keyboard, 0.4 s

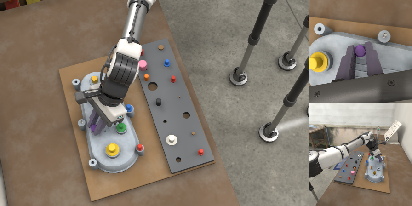R -180 1064 417, -41 85 -33, -61 1 79, 17. Base. Camera 1134, -1 91 42, 100 1 0

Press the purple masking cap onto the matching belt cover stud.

> a1 f13 s1 i1 l1 x9
